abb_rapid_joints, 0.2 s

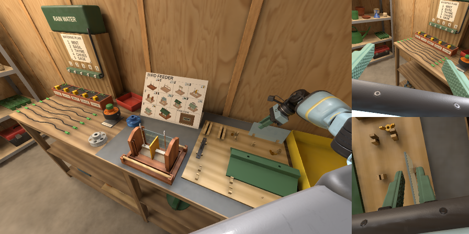R joints 80 62 -80 35 -61 74 -84, 500 -624 103, 31 36 -88, 76 -65 0, 20. L joints 2 40 74 139 -113 79 -7, 285 556 436, 98 19 -9, 17 -97 -16, 110. Torso joints 515. Base. Head -16 38. Camera 98 -24 592, 76 -22 -62, -28 -96 0
T_ROB_R: MoveAbsJ [79.9,61.8,-80.3,34.8,-61.0,74.4,-84.1], vmax, fine, tool0;
T_ROB_R: g_MoveTo 20.3;
T_ROB_L: MoveAbsJ [2.4,40.0,74.4,138.9,-112.8,79.4,-6.5], vmax, fine, tool0;
T_ROB_L: g_MoveTo 110.0;
Set_torso [514.7];
Set_base [0.0,0.0,0.0];
Set_head [-16.4,38.0];

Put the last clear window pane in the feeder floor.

T_ROB_R: MoveAbsJ [79.9,61.8,-80.3,34.7,-61.0,74.4,-84.2], vmax, fine, tool0;
T_ROB_R: g_MoveTo 0.3;
Set_base [0.1,0.1,0.0];
